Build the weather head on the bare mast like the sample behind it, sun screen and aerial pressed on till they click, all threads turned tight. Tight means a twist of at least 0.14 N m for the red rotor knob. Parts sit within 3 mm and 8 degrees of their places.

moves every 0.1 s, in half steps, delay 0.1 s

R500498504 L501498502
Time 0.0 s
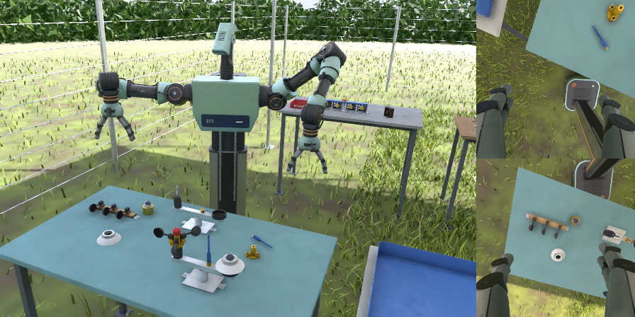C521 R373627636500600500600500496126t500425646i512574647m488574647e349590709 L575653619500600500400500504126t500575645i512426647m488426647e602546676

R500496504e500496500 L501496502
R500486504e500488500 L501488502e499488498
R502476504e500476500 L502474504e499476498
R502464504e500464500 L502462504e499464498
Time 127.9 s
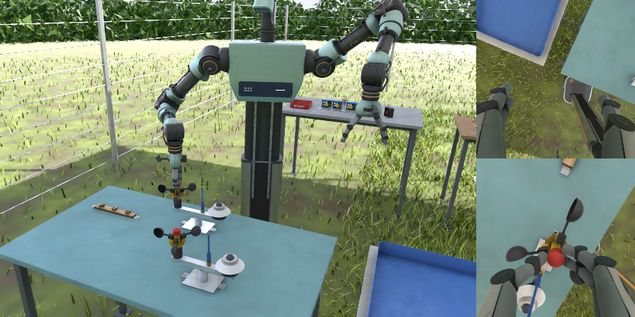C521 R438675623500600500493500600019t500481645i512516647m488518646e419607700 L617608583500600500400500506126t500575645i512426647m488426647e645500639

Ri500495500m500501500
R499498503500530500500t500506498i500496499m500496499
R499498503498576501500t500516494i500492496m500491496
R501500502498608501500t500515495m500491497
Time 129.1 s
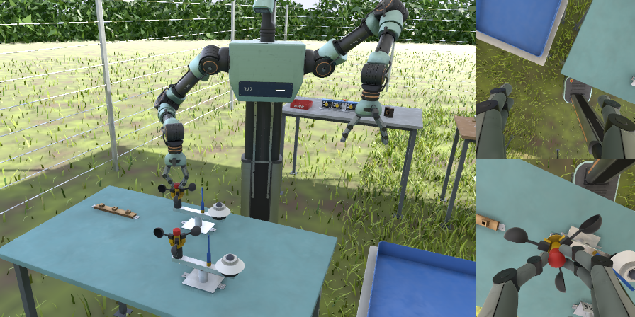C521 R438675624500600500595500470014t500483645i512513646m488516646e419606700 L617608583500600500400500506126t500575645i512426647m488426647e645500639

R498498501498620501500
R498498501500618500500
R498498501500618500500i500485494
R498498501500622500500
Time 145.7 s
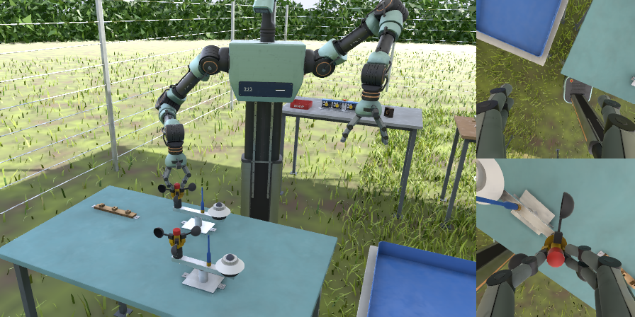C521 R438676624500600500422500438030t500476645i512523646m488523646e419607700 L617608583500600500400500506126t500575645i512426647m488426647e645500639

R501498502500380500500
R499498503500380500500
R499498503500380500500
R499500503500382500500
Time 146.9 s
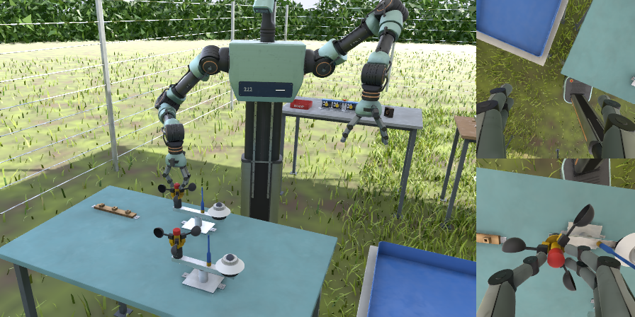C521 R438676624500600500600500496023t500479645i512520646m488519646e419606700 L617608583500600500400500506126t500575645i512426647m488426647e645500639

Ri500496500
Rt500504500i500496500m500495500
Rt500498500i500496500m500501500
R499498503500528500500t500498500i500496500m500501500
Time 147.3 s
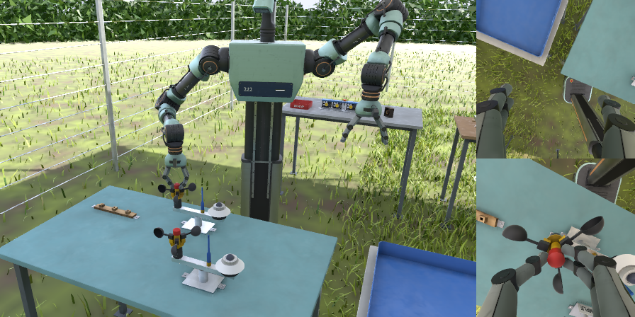C521 R438676623500600500600500506018t500481645i512516646m488516647e419607700 L617608583500600500400500506126t500575645i512426647m488426647e645500639

R499498503500570500500t500507498i500496499m500494498
R499498503500600500500t500519493i500488495m500484495
R501500502500612500500t500527487i500481491m500478491
R501500502500610500500i500481491
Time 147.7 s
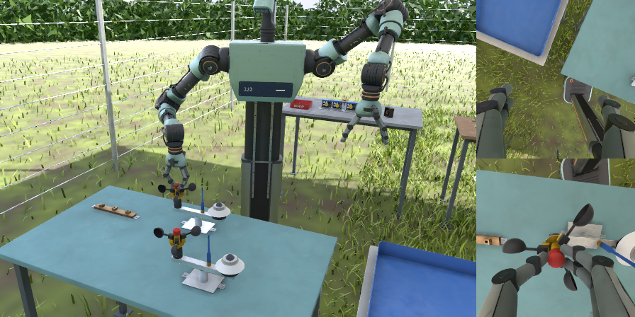C521 R438676624500600500590500456015t500483645i512514646m488515647e419607700 L617608583500600500400500506126t500575645i512426647m488426647e645500639

R501498502500610500500m500479491
R501498502500610500500i500481492
R501498502500612500500
R499498503500610500500t500525488
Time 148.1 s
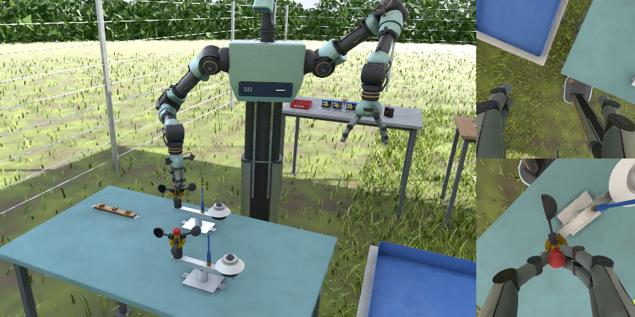C521 R438676624500600500522500402014t500483645i512514646m488515646e420607700 L617608583500600500400500506126t500575645i512426647m488426647e645500639

R499498503500608500500
R498498501500608500500
R498498501500610500500t500528485i500478489m500476488
R499498503500610500500t500531482i500476488m500473487
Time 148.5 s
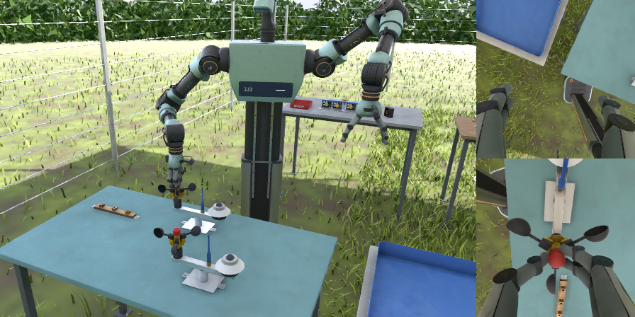C521 R439676624500600500447500415014t500483645i512513646m488515646e420607700 L617608583500600500400500506126t500575645i512426647m488426647e645500639

R499498503500614500500t500534480i500474487m500471485
R497498504500612500500
R496498505500610500500i500476488m500469484
R496498509500602500500i500481490m500467483
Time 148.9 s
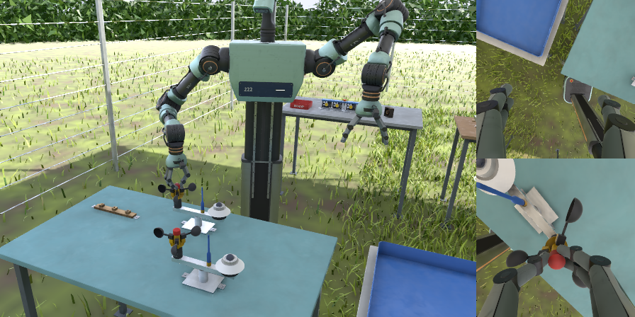C521 R439676622500600499403500477010t500484644i512506644m488518647e420608700 L618608582500600500400500506126t500575645i512426647m488426647e645500639

R496498513500588500500t500533480i500487492m500465482
R497500515502560499500t500533480i500492495m500462480
Ri500502502m500460478
R497500515503508501500t500532480i500507506m500459478
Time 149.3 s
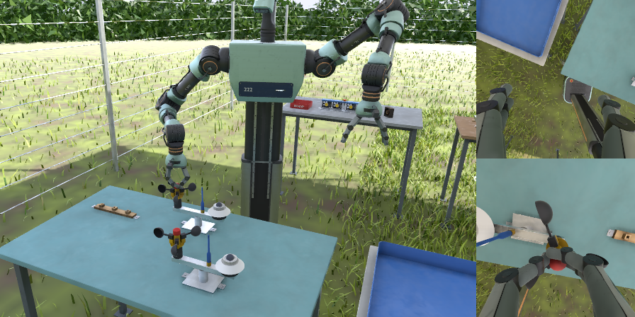C521 R439676622500600498402500520003t500487644i512494637m488519647e420607700 L617608582500600500400500506126t500575645i512426647m488426647e645500639

hold
hold
Ri500508505m500462479
Rt500516492i500504502m500479492
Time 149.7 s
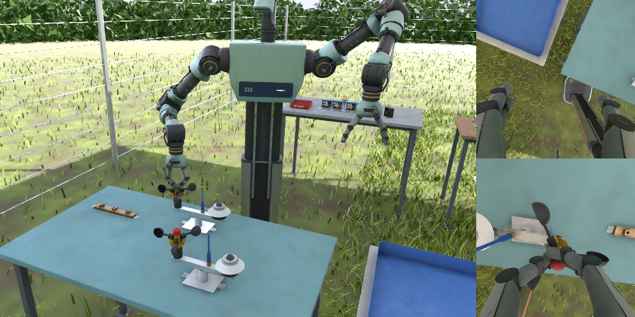C521 R439676622499600498402499520003t500486644i512494638m488519648e420608700 L617608582500600500400500506126t500575645i512426647m488426647e645500639

Rt500499500i500501500m500499500
Rt500498500i500502500m500501500
Rt500498500i500504501m500503500
Rt500498500i500506502m500504500
Rt500492500i500522506m500507499
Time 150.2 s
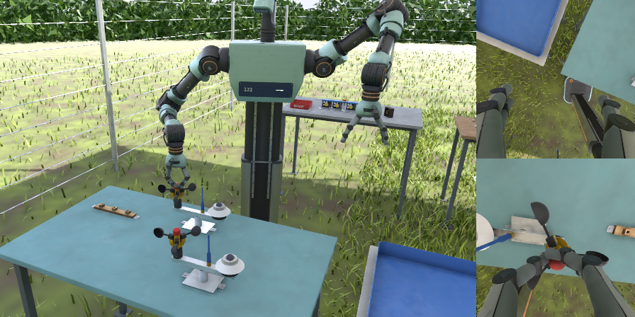C521 R439676622499600499402500521009t500482645i512493636m488523648e420608700 L617608582500600500400500506126t500575645i512426647m488426647e645500639

R498500514502500499500t500490500i500532509m500503499
Rt500493501i500539511m500501499
Rt500498501i500542511m500499499
Ri500545510
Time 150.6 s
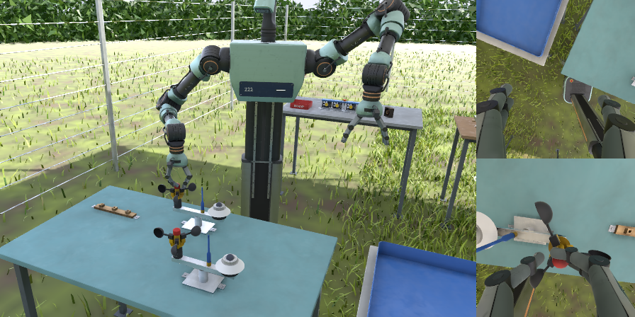C521 R441675622500600498402501521024t500474645i512504638m488527647e420607700 L618608582500600500400500506126t500575645i512426647m488426647e645500639

Rt500501500i500548509m500497499
Ri500552509m500495499
R482506518i500554508m500493499
R491500513i500531503m500495499
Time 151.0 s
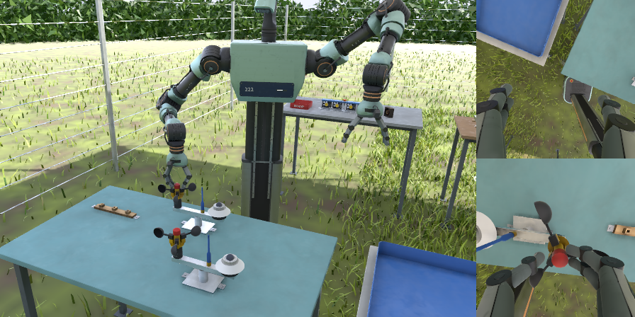C521 R438676624500600500402500521046t500475645i512552648m488524646e419607701 L617608583500600500400500506126t500575645i512426647m488426647e645500639

R498480505i500486500m500499500
R503468501t500497500i500476499m500505500
R503452489t500482500i500492498m500519500
R502440474t500482500i500504498m500519500
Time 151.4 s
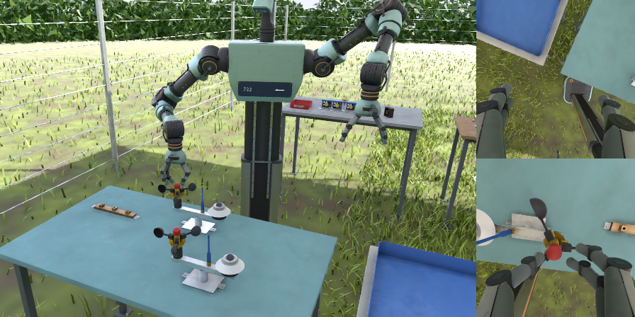C521 R438668622500600500402500521053t500465646i512537647m488533647e414602698 L617608583500600500400500506126t500575645i512426647m488426647e645500639

R499432458
R494428445i500504500
R493432443
R497440450t500499500
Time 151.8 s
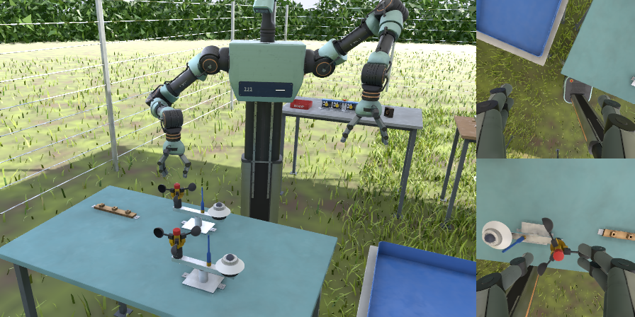C521 R437654611500600500402500521069t500457645i512543646m488542646e411602687 L617608583500600500400500506126t500575645i512426647m488426647e645500639

R500456464
R500470478
R499482489
hold
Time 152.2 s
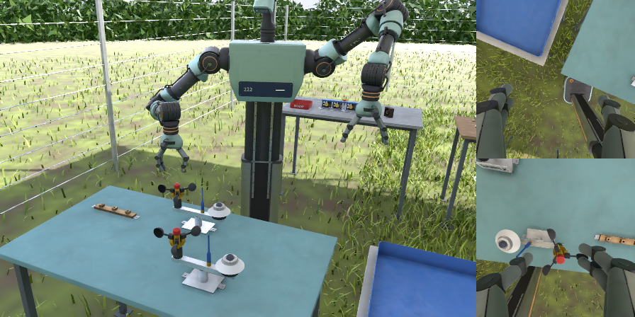C521 R438649606500600500402500521069t500456645i512543646m488542646e413605681 L617608583500600500400500506126t500575645i512426647m488426647e645500639

hold
hold
hold
hold
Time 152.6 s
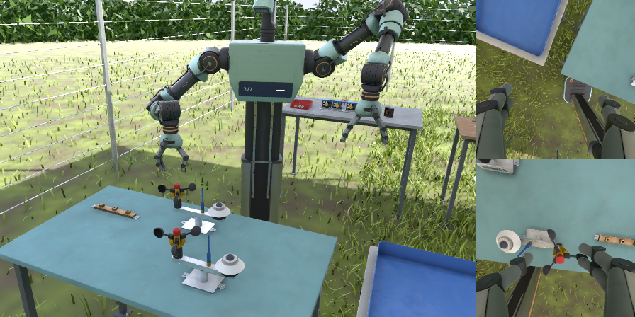C521 R437649606500600500402500521069t500456645i512543646m488542646e413606681 L617608583500600500400500506126t500575645i512426647m488426647e645500639

hold
hold
hold
hold
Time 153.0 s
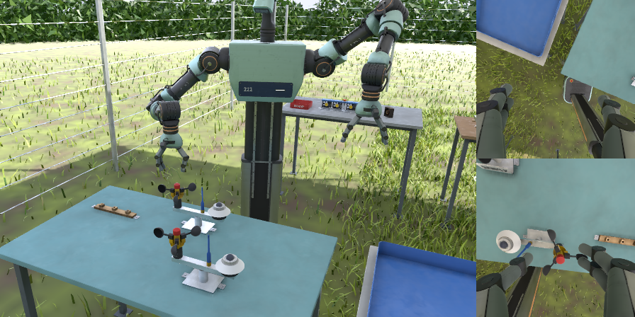C521 R437649606500600500402500521069t500456645i512543646m488542646e413606681 L617608583500600500400500506126t500575645i512426647m488426647e645500639

hold
hold
hold
hold
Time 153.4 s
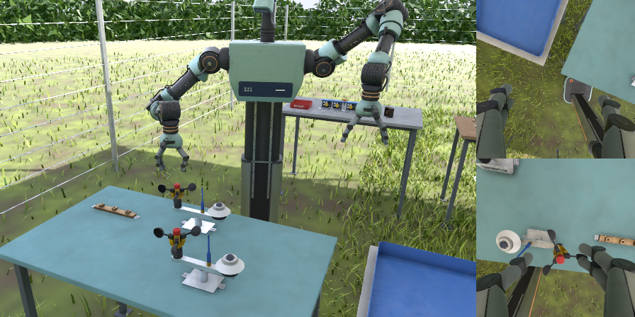C521 R437649606500600500402500521069t500456645i512543646m488542646e413606681 L617608583500600500400500506126t500575645i512426647m488426647e645500639

done
